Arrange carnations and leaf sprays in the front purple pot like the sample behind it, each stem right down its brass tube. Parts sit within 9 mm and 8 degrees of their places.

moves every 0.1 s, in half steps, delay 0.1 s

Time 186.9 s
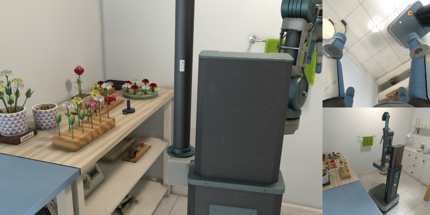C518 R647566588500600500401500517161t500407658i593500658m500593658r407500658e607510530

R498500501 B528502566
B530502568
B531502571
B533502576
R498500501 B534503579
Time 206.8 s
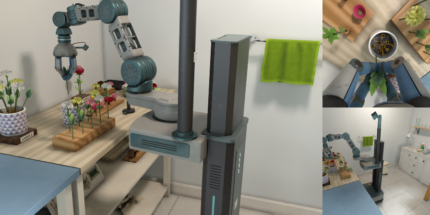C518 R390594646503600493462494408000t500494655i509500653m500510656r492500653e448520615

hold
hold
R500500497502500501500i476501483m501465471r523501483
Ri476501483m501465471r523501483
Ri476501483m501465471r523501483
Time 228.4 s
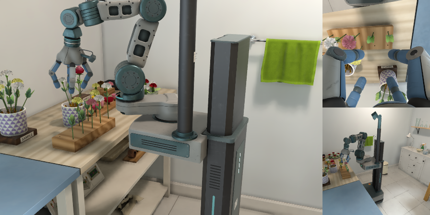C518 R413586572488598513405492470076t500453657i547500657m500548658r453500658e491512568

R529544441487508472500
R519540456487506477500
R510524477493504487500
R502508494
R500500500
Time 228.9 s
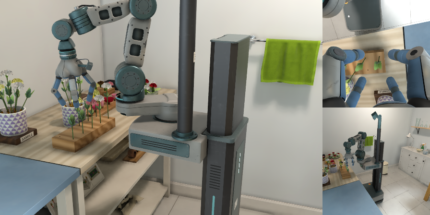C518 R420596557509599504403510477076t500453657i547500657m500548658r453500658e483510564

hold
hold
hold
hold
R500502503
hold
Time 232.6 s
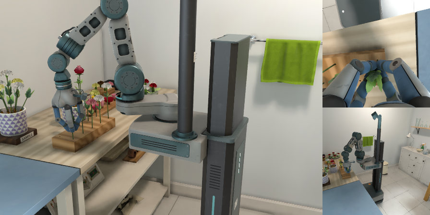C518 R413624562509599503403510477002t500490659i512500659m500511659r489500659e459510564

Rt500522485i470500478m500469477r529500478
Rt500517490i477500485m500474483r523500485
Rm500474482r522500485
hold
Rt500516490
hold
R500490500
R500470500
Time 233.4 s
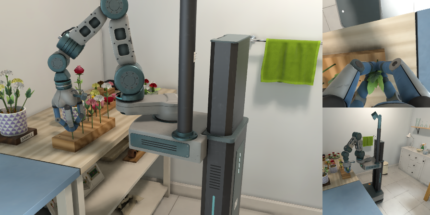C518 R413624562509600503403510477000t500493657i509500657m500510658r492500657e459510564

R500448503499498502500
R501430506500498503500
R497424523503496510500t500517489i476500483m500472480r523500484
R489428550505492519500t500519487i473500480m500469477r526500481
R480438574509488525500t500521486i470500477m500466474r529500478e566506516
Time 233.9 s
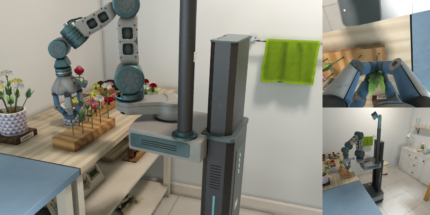C518 R412611563505600504403506475000t500493657i509500657m500510658r492500657e471509565

R473448583511484521500i469501476m500465472r530501476
R467460586513484516500t500521486m500465473r530501477
R461468591515486510500
R457474593516486502500
R454480591517486495500
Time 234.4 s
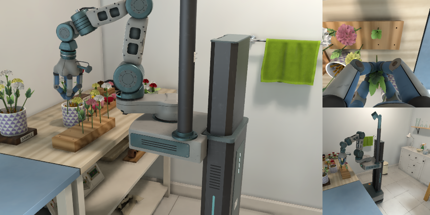C518 R404598585488598513407493463000t500494657i509500657m500510658r493500656e480510571

R451486591517488488500
R448490592515490481500
R445496589513490477500
R446502585511490473500i469501476m500465472r529501478
R453508575511492473500
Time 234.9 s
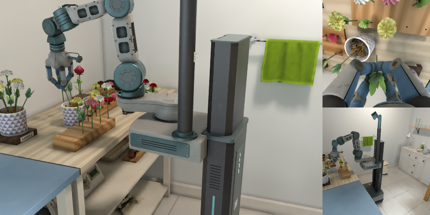C518 R390594612500597525413513452000t500494657i509500657m500510658r493500656e452512579

R462514561509496476500
R475514541505498484500
R489508520503500492500i469501476r529501478
Rt500519488i471501479m500467475r526501481
R500500497t500514491i478502485m500473481r520502487
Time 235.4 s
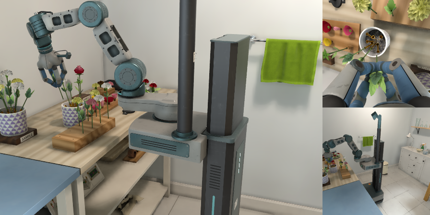C518 R384596624514595529418528450000t500493657i509500657m500510658r493500656e436519583

Ri478502485r520502487
Ri477502485m500472480r520502487
R501512498i477502485r520502487
R501524498i477502485r520502487
R503528500i477502485r520502487
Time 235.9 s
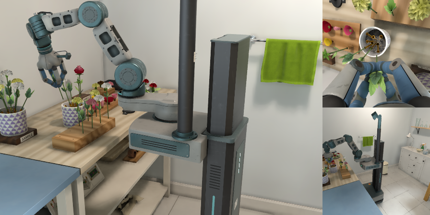C518 R384597623514594530418528451000t500493657i509500657m500510658r492500657e436519583

R505524504i477502485r520502487
R505518504i477502485r520502487
R505514504i477502485r520502487
R502512504t500515492i477502485r520502487
R499510504i477502485r520502487
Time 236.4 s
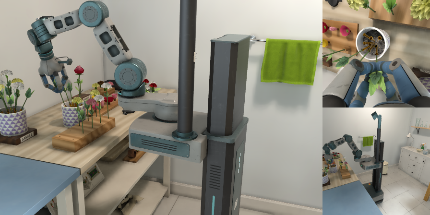C518 R385603624514594530418528451000t500493657i509500657m500509658r492500657e437519584

R498508503i477502485m500471479r520502487
R498508503t500515491i477502485r520502487
R500508503i477502485r520502487
R502508504i477502485r520502487
R496506502i477502485r520502487
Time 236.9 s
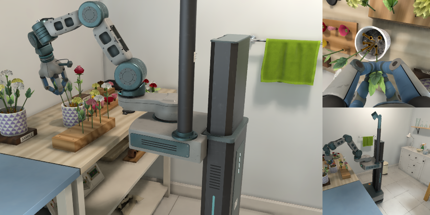C518 R385605625514594530418528451000t500493657i509500657m500509658r492500657e436519584

R488506503i477502485r520502487
R482506504t500516490i476502484m500470477r521502486
R479508507i476502484r521502486
R481510508t500518489i473502481m500466474r524502483
R481512508t500520487i470502478m500463470r527502480
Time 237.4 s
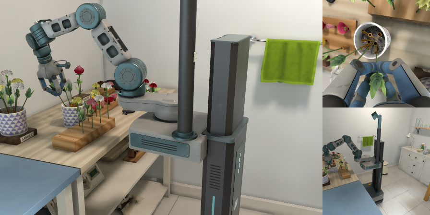C518 R381607626515594529418528451000t500493657i509500657m500510658r492500657e432522585

R489512507i469502477m500462469r529502479
R498514506i469502477r529502478
R505514507i470502478m500462469r529502479
R508516506i470503478r529503479
Ri470503477r529503478
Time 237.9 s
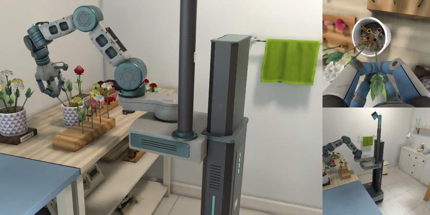C518 R380609626515594530418528451000t500494656i508500656m500510658r492500657e430523586

Ri470503478m500462468r529503478
Ri470503478r529503478
Ri470503478r529503478
Ri470503478r529503478
R502510504t500522485i467503474m500458462r533503474
R508518506i466503473r533503473
R512524507i466503473r534503473
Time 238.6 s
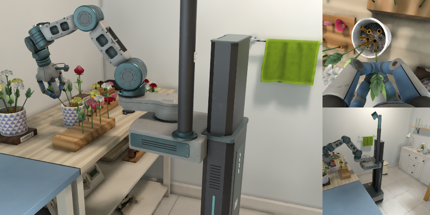C518 R380610627515594530418528451000t500494656i508500656m500510658r492500657e431523586

R512524507i466503473m500457461r534503473
R511524506i467503474r534503473
R508522506i467503474r534503473
R508520506i467503474r534503473
R505518504i467503474r534503473
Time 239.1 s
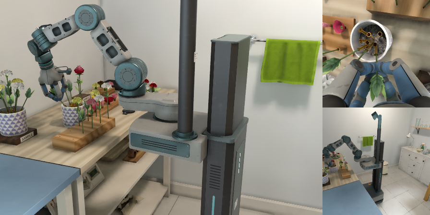C518 R382614628514594530417528451000t500494656i508500656m500510658r492500657e432522587

Ri467503474m499457460r534503473
Ri467503474r534503472
Ri467503475m499457460r534503473
Rt500516490i474503482m499465472r527503481
R502510501t500506497i491501495m500487493r510501495
R499508502t500499500i501500500m500501500r499500500
R499506502t500497500i503500500m500503500r497500500
R497502500t500500499i500500499m500500499r500500499
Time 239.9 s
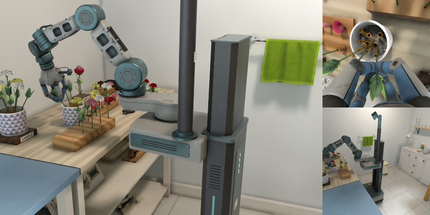C518 R383615628514594530417528451002t500492657i510500656m500512658r490500658e432522587

R497498500t500499499i501500499m500501499r499500499
R494494498t500494500i506500500m500505500r495500500
R489482494t500480500i522500500m500519499r479500499
R486472492t500489501i511500501m500506500r492500500
R483464492t500486501i515500501m500512500r486500500
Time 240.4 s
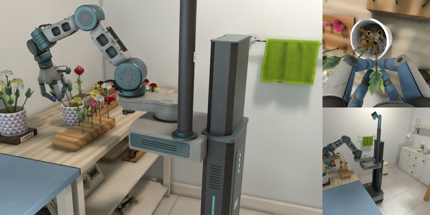C518 R381612627514595529418528451025t500479657i522500656m500522658r479500657e432522587

R478460493t500494501i506500501m500506500r494500501
R476458491t500488500i511500500m500513499r488500500
R479456488500500503500i507500500m500509500r491500500
R486446482500500513500m500506500
R498434473500500526500t500495500i505500500m500505500r494500500
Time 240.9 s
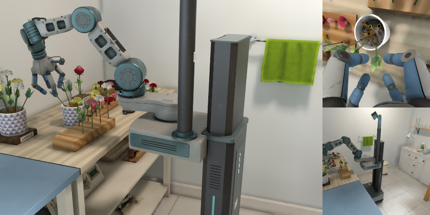C518 R375601625512595529417526450052t500465657i535500657m500535657r465500657e429524584

R524430460498500532500t500489500i512500500m500512500r488500500
R550436450495500532500
R570452443492498529500t500493500
R581466442490498523500
R589480445486500514500
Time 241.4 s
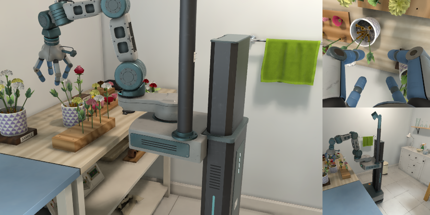C518 R385586612486595526414501449075t500453657i547500657m500547658r453500658e458510580

R588490450482500506500
R588502453480500497500
R589514455479500488500e570514489
R581528462478500483500
R570540469479502478500
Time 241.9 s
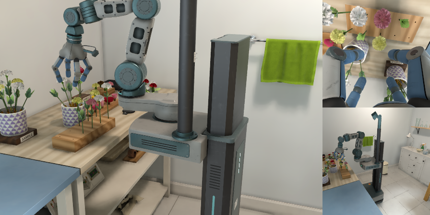C518 R410587598486599510414493450076t500453657i547500657m500547658r453500657e489512577

R545548485483502476500
R520550498486502479500
R503534502493500487500
R502512501497500495500
hold
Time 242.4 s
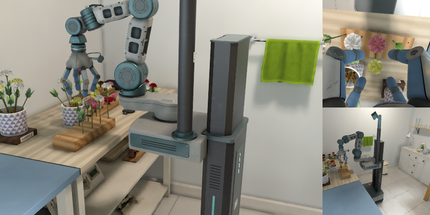C518 R417596596500600501413500451076t500453657i547500657m500547658r453500657e484510578

hold
hold
R483514509t500505500i495500500m500495500r505500500
R468528515
R466538517t500505500m500495500r505500500
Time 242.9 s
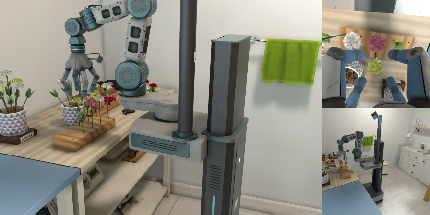C518 R414599597500600500413500452069t500456657i544500657m500544658r456500658e479510580

R479538511i495500499m500495499r505500499
R491532505t500509498i485500497m500485496r515500496
R497528500t500500501i499500500m500499500r501500500
R500526500t500498501i503500501m500503501r497500501
R500526500t500499500i502500501m500503501r497500501
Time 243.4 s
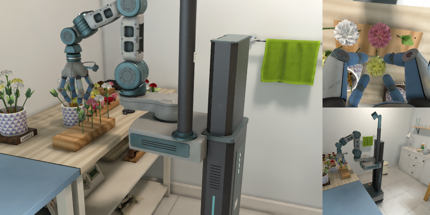C518 R411607599500600500412500452056t500461657i537500656m500536656r464500656e473509582

R500526500t500501500i500500501m500501501r499500501
R500526500500502500500t500505500i496500501m500496501r504500501
R500526500i496500500
R500526500t500505500i495500500m500495500r505500500
R500526500t500505500i495500500m500494500r506500500
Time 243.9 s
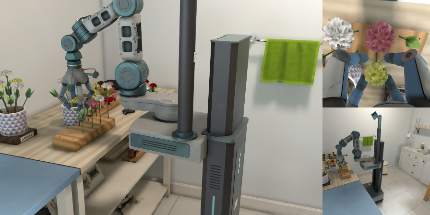C518 R410614599500600500412500452053t500464658i536500657m500536658r464500658e469509583

R501524498t500511500i490500500m500489500r511500500
R500526500t500503499i495500498m500494498r506500498
R500526500t500510496i485500494m500484494r515500494
R502526501t500509500i491500500m500490500r509500500
R500524500t500509501i493500502m500492502r508500502
